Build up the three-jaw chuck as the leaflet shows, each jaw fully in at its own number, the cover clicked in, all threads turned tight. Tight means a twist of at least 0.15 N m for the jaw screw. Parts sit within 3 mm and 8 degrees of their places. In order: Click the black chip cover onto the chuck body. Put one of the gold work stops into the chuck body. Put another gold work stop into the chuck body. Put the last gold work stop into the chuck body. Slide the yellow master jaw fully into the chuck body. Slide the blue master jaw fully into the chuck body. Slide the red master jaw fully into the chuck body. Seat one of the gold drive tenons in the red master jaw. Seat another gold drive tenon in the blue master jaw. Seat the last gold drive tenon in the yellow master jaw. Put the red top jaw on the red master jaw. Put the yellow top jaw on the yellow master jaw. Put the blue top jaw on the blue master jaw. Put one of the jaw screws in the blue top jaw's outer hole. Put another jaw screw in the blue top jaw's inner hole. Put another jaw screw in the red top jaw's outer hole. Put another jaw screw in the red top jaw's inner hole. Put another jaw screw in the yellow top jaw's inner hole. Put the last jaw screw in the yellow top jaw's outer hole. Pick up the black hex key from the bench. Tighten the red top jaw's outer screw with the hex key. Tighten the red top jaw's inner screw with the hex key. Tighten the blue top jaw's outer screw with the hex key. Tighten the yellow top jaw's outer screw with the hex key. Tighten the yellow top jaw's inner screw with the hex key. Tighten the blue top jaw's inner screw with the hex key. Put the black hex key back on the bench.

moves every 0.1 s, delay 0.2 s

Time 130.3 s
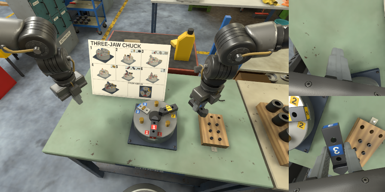C552 R549623332500600500585500553028e603530319 L430622337500600500561500579000e381529310

R440498509500489501500e444498516
R440499510501488501500
R441498510501488500500
R442498509500488500500
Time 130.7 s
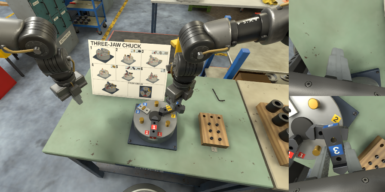C552 R526623336500600500576500565028e581529326 L430622337500600500561500579000e381529310

R442500509500489500500
R451507508500490500500
R463514506501493500500
R480518503501496501500
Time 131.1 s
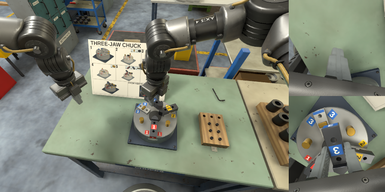C552 R506623339500600499566500575028e564530328 L430621337500600500561500579000e381529310

R492518501501498501500
R500511500
hold
hold
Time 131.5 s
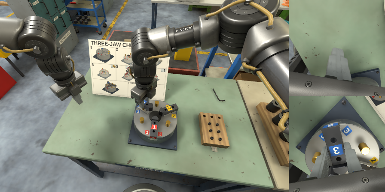C552 R498631340500600500562500579028e553536328 L430621337500600500561500579000e381529310

R500498500
hold
R500500500
R500503499
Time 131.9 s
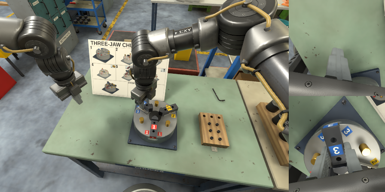C552 R499631340500600500562500579028e553536328 L430621337500600500561500579000e381529310

R500506499
R500507499
R500507499
R500507499
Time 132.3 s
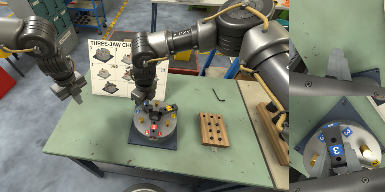C552 R498633340500600500562500579028e553537328 L430621337500600500561500579000e381529310

R500506499
hold
hold
R500500500500500500510
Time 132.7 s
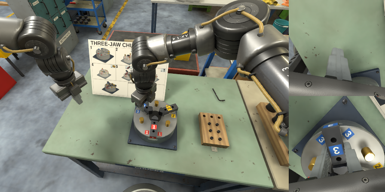C552 R498636340500600500562500579028e552540329 L430621337500600500561500579000e381529310

hold
hold
hold
hold
R500494499
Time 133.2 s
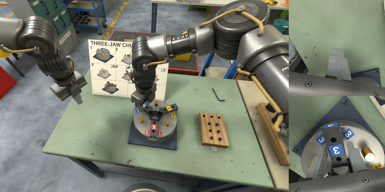C552 R498636340500600500562500579038e552540329 L430621337500600500561500579000e381529310

R501487499
R505478498500501500500
R512475495
R527479489500503499500
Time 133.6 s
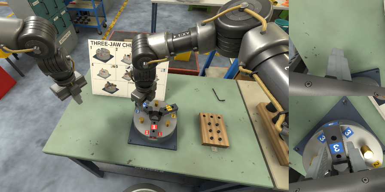C552 R499633340500600500562500579038e553538329 L430621337500600500561500579000e381529310

R542487484500504500490e542486499
R554496479499505500500
R558502478499506500500
R556510477499506500500
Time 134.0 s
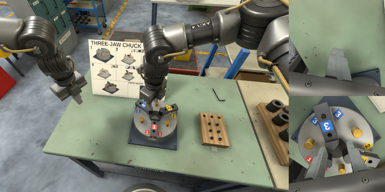C552 R513626335500600501566500575028e568531328 L430622337500600500561500579000e381529310

R555515478500506500500
R553518478500505500500
R554519478500505499500e549512488
R554520478499505500500e550512484
